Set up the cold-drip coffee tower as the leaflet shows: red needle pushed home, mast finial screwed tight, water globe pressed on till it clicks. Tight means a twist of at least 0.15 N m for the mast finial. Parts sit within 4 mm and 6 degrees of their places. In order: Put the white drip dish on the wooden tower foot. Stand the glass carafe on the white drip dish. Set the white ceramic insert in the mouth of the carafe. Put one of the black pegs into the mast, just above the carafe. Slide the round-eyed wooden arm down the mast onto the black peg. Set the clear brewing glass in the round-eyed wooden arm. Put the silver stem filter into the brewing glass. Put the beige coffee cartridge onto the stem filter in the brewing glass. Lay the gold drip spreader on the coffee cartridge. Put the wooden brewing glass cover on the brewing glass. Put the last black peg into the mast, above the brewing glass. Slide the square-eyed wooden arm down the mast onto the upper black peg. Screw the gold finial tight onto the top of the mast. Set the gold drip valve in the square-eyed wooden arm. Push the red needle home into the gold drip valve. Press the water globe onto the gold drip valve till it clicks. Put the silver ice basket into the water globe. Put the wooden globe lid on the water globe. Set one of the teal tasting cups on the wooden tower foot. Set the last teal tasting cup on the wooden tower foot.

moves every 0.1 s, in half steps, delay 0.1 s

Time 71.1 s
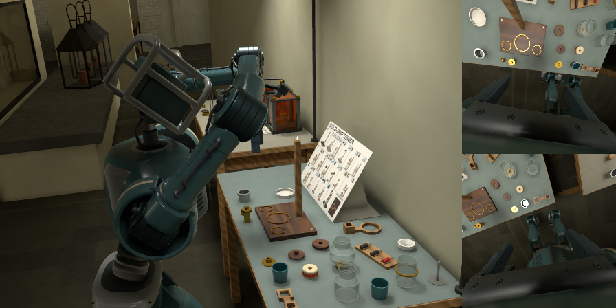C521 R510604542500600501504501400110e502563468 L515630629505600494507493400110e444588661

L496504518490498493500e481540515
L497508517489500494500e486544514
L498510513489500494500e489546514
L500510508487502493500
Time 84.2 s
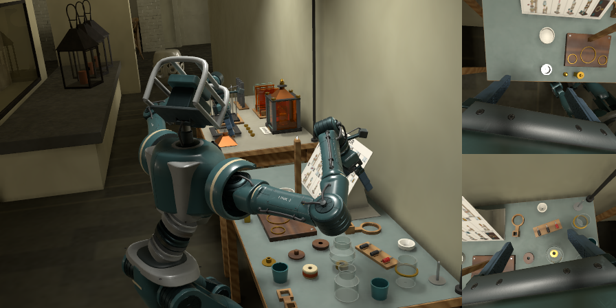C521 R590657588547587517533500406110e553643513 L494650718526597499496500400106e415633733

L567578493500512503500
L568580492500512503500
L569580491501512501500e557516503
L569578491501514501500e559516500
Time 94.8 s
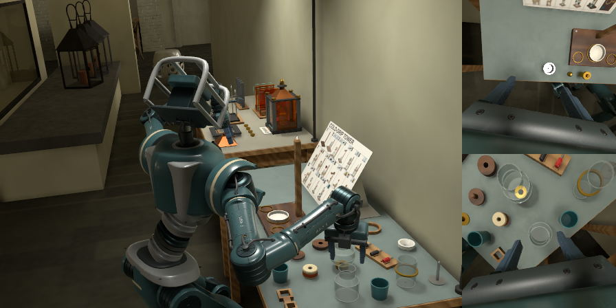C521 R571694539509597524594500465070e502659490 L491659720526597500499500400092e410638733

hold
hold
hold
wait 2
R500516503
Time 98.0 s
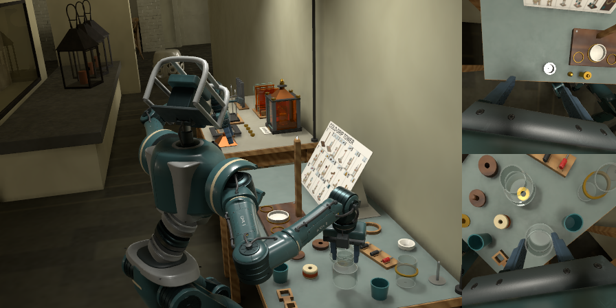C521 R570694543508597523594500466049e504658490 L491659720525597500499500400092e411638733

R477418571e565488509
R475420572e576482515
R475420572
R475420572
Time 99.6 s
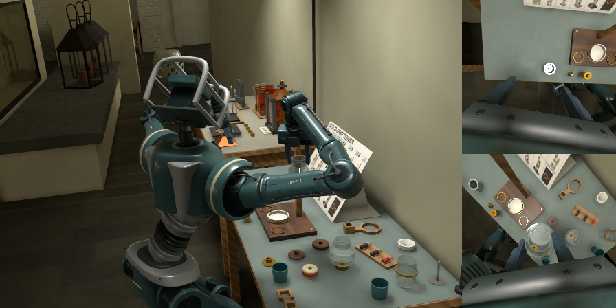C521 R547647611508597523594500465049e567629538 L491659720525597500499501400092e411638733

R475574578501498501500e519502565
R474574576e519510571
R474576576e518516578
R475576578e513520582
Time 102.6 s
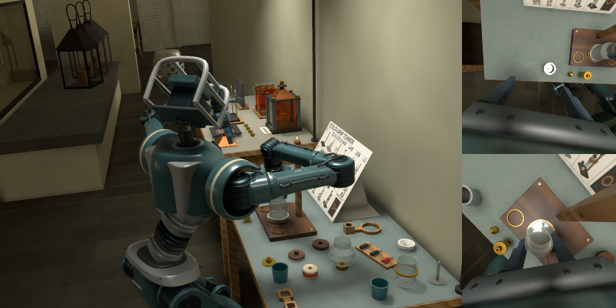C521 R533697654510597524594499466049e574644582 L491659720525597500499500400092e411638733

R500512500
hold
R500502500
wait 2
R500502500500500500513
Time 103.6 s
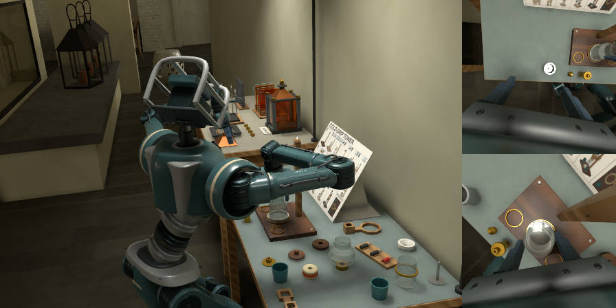C521 R533700654510597523594499466062e574645582 L491659720525597500499500400092e411638733

hold
R500476500
R500452497
R499440487500502500500e499462490
R500444472500504500500e499464479
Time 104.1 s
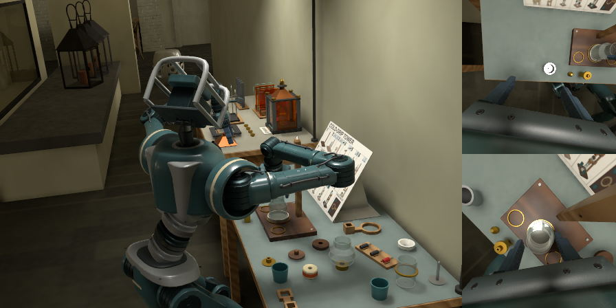C521 R533696654510597524594499466062e574643581 L491659720525597500499500400092e411638733

R517468446500512500500e505480445
R543498427500518500512
R570514428500516500500
R588518441500512500500
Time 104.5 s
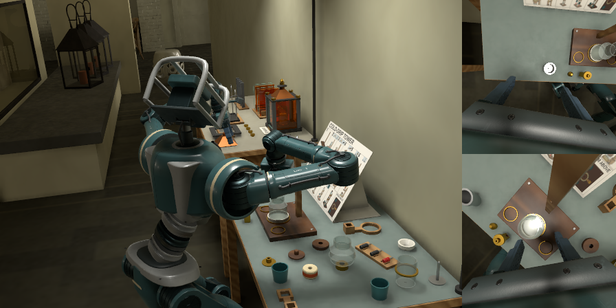C521 R537688643512597523591499458066e575639570 L491659720525597500499500400092e411638733

R597520450499512501500
R599520456499512501500
R601520457500512500500
R602520458499512499500
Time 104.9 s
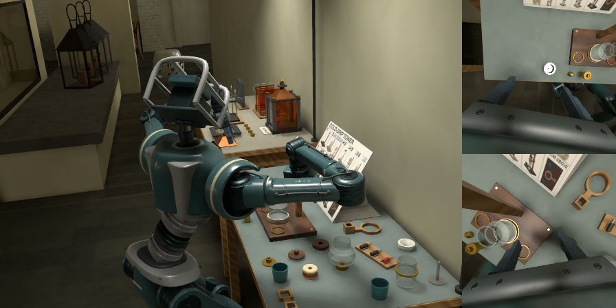C521 R557692631513597522587500450074e573644548 L491659720525597500499500400092e411638733

R602520458499514499500e482508448
R601520460500514500500e483506457
R601520457501514499500e483504463
R601520457500514500500
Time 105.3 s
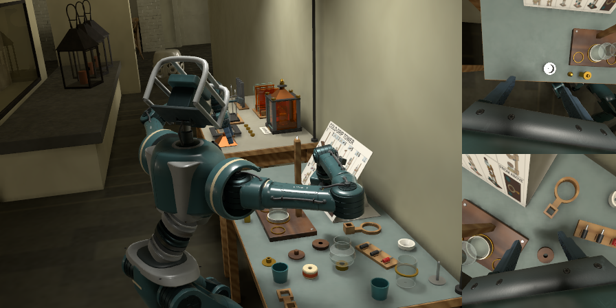C521 R579696622515597520581500442074e569646536 L491659720525597500499500400092e411638733

R602520458500514500500
R601520457500512500500
R601520457501514499500
R601520457501514499500
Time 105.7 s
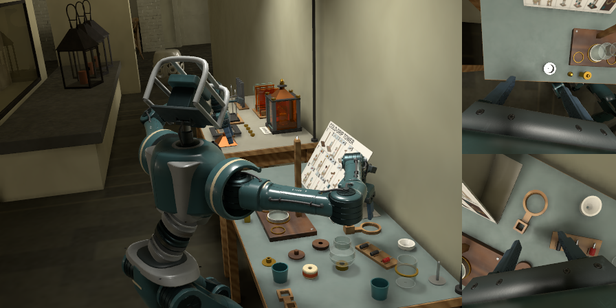C521 R601701613516597519575500434074e567648532 L491659720525597500499500400092e411638733

R602520458499514499500
R601520460499514499500
R592528463500512500500e513502524
R579536467500512500500 Le497500500
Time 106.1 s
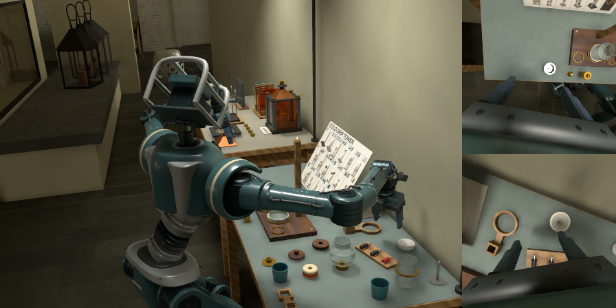C521 R623705603518597517568500427074e568650534 L491659720525597500499500400092e411638733

R552536479
R526534492
R508522500
hold
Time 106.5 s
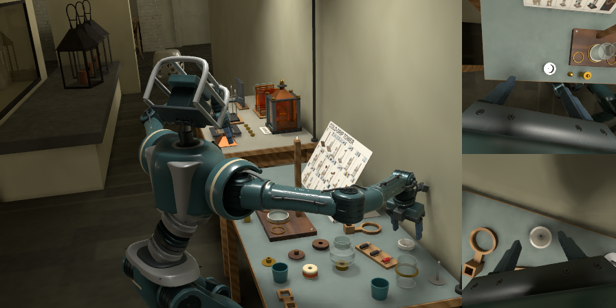C521 R635713598518597516564500423074e570651539 L491659720525597500499500400092e411638733

hold
hold
hold
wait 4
R499514499500502500500
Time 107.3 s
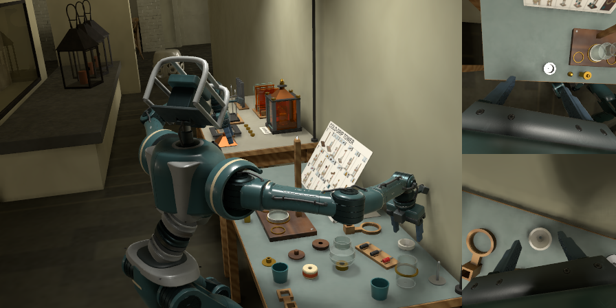C521 R635714598519597516564500423074e570651539 L491659720525597500499500400092e411638733

R497528497
R497536497499502499500
R497532497
R497526500
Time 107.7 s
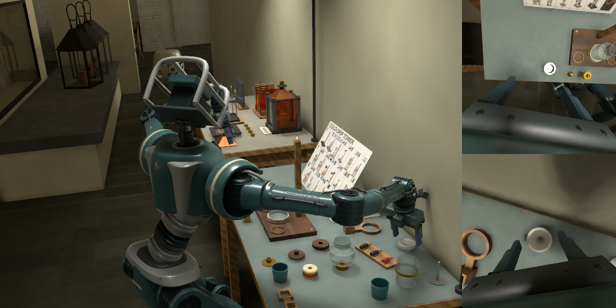C521 R635719598519597515563499423074e570653539 L491659720525597500499500400092e411638733

R500520500
R500510500
R500504500
hold
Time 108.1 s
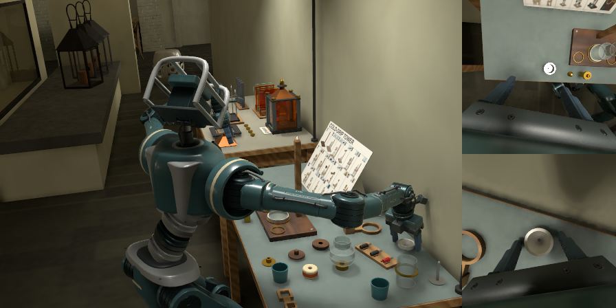C521 R634723598520597515563499423074e570654539 L491659720525597500499500400092e411638733

R500500500500502500460
R500500500500502500460
R500500500500500500460
R500500500500500500460
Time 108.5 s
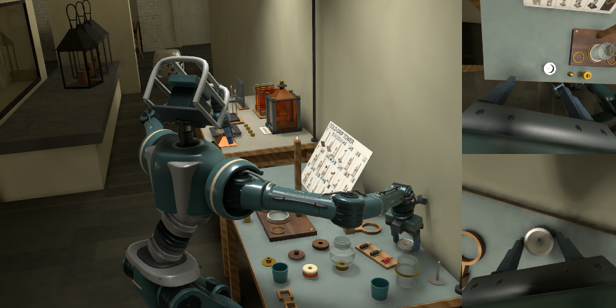C521 R634723598520597515563499422063e570654539 L491659720525597500499500400092e411638733

R500500500500500500460
R500500500500500500490
R500500500500500500490
R500500500500500500490
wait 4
R496480501
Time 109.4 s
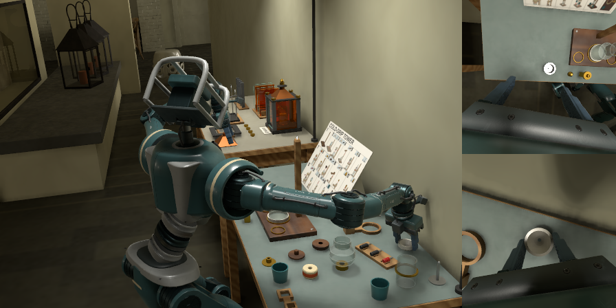C521 R635723598520597515563499422052e570654539 L491659720525597500499500400092e411638733

R489460503
R472448511
R452452519
R430460529
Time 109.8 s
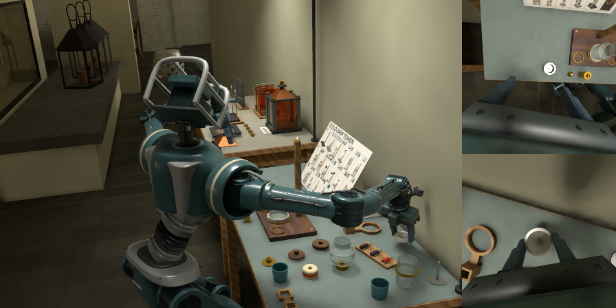C521 R630715599520597515563499422052e569652537 L491659720525597500499500400092e411638733

R413466537
R403470542
R402470543
R403472542
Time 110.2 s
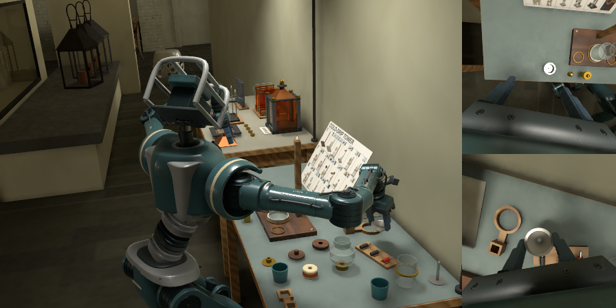C521 R614708606521597515563498422052e567650532 L491659720525597500499500400092e411638733

R403472542e504488504
R403472542e507488513
R402474543e510488521
R402474543500498500500
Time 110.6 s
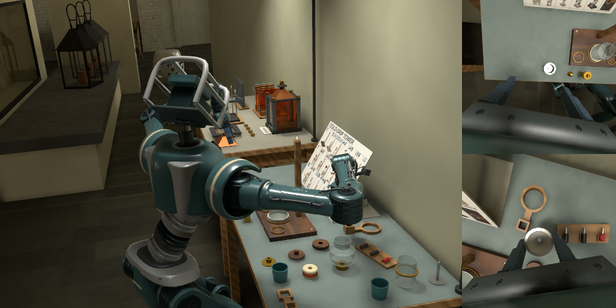C521 R591701616521597515562499422052e568648533 L491659720525597500499500400092e411637733

R402474540
R403472542
R403472542
R403472542e519482568
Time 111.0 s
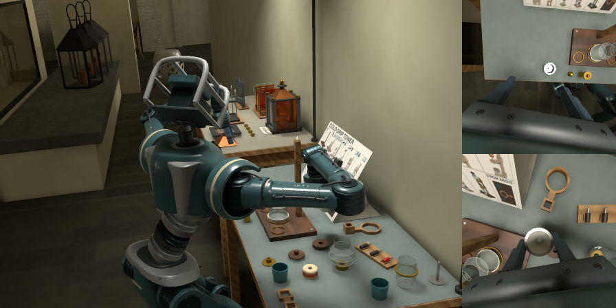C521 R570695625521596515563498422052e571646542 L491659720525597500499500400092e411637733

R403472542e516474579
R403472544501498501500e512476589
R405474546e508474593
R408474549
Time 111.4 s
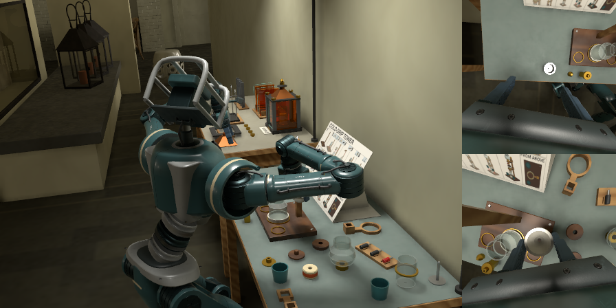C521 R549689635521596516563499423052e575641559 L491659720525597500499500400092e411637733

R415476556
R443488567
R470502572
R491518551
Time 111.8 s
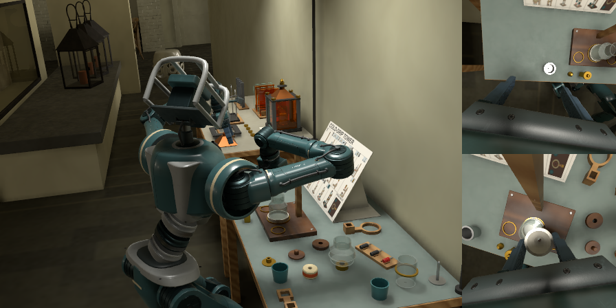C521 R534685648521596516563499423052e573636582 L491659720525597500499500400092e411637733

R500528525
R503520509
R501508501
hold
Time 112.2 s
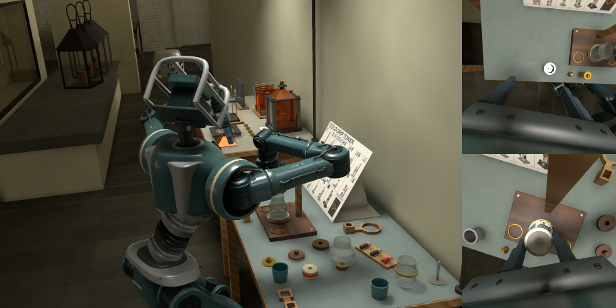C521 R533690653521596516563499423052e572638588 L491659720525597500499500400092e411637733

hold
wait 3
R500508500499500501500
R500516500
R501518501
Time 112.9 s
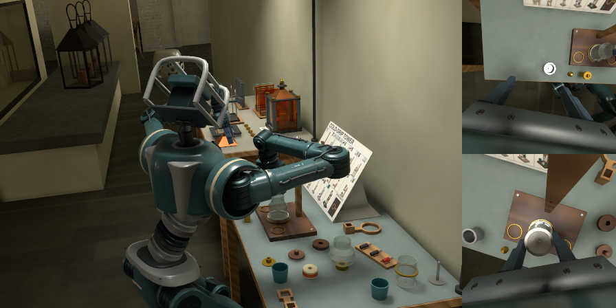C521 R533691653520597516563499423052e572639588 L491659720525597500499500400092e411637733

R499516501
R499516501
R500514500
hold
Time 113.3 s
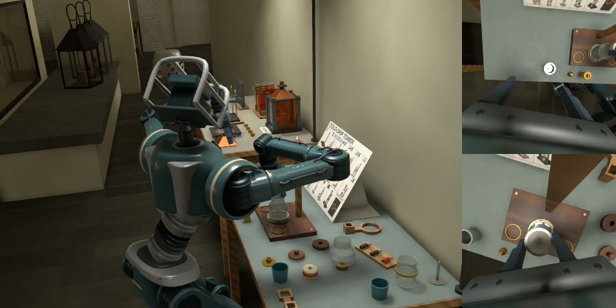C521 R533695653520597516564499423052e572641589 L491659720525597500499500400092e411637733

hold
hold
R500502500500500500514
hold
hold
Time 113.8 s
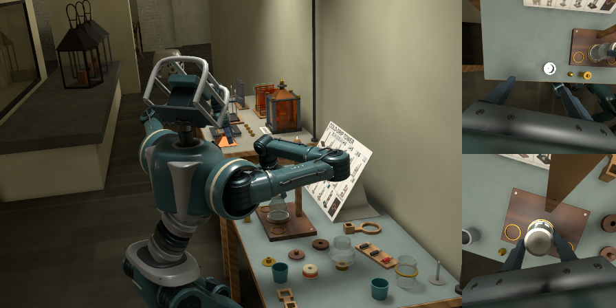C521 R533695653521597516564499423060e572642589 L491659720525597500499500400092e411637733

hold
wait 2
R500476500
R503454497e499468493
R517448483500502500500
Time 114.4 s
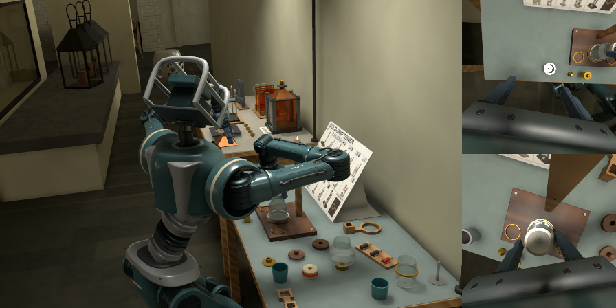C521 R533694653521597516564499423066e572641589 L491659720525597500499500400092e411638733

R536456468500504500500
R558476448501506499500
R574498433503508497468
R581512426501508496500
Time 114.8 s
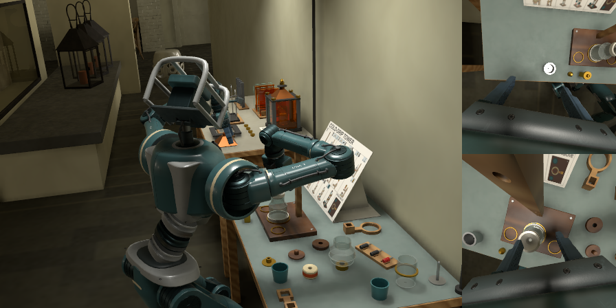C521 R541685647521596516561499421066e574636578 L491659720525597500499500400092e411638733

R581514426500508497500
R581516426500510497500
R581522426500510497500e481516390
R580528427500510497500
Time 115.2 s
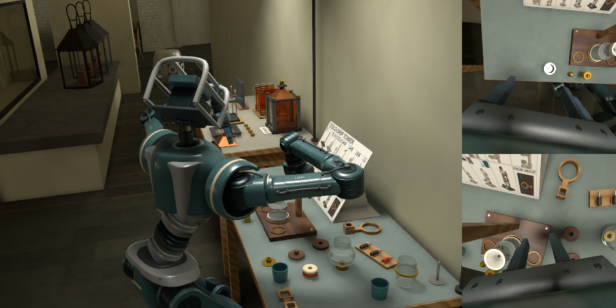C521 R558687631524596516556499417037e574641553 L491659720525597500499500400092e411638733

R580530430501510496500
R578536429501508496500
R577540430500508497500
R576542431500510497500
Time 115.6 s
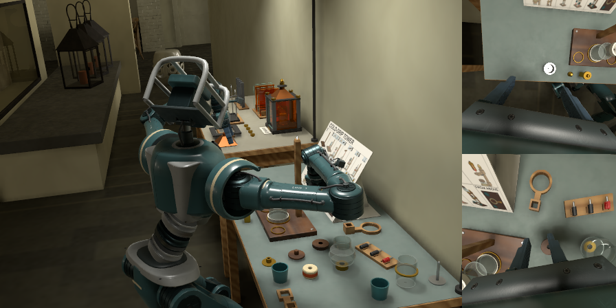C521 R575694615527595515551499414034e567646532 L491659720525597500499500400092e411638733

R574544433503510497500
R567550440503508497500
R557552450500508497500
R536548468
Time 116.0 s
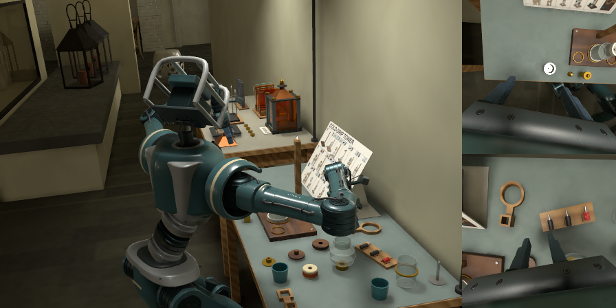C521 R591704600529595514545499411034e559649519 L491659720525597500499500400092e411638733

R519538485
R506522494
hold
hold
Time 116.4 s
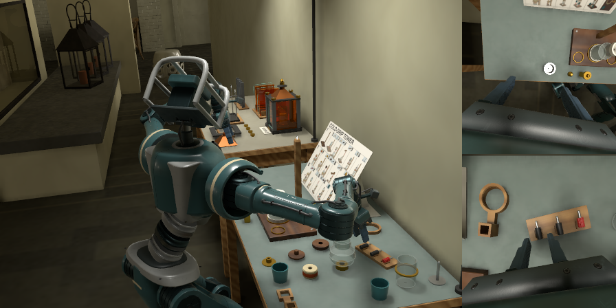C521 R596712596530594513543499410034e558650518 L491659720525597500499500400092e411637733

hold
hold
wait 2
R501514501500498500483
R504528501
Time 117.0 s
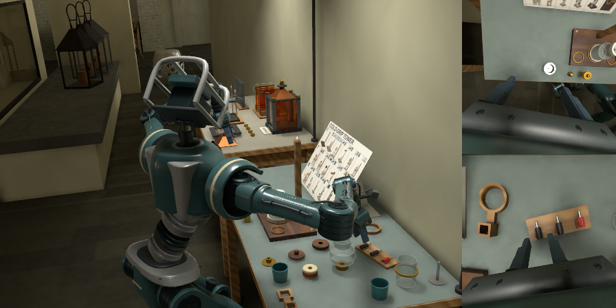C521 R596713596530594513543498410034e558650518 L491659720525597500499500400092e411637733

R503530500501498499500
R501524501
R500518500
R500514500
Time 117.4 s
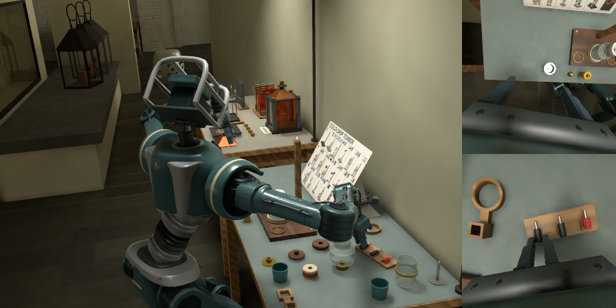C521 R597719596531594514544499410017e558651518 L491659720525597500499500400092e411637733

R500514500
R500512500
R500508500
hold
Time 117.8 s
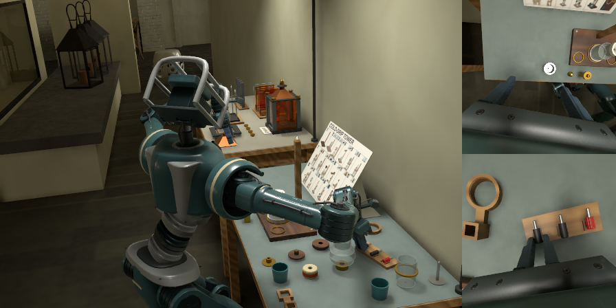C521 R597721596531594514544499410017e558652518 L491659720525597500499500400092e411637733

hold
R500500500500500500483
hold
hold
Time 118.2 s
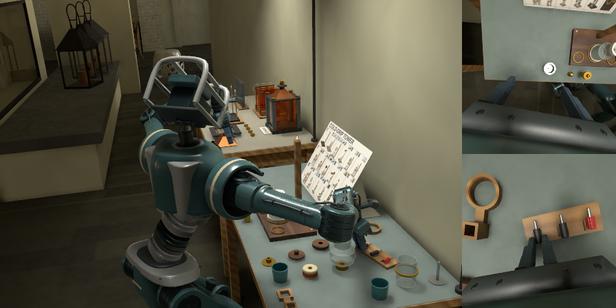C521 R597721596531594514544499410013e558652519 L491659720525597500499500400092e411637733

hold
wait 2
R497480500
R493460501
R482446504500502500500
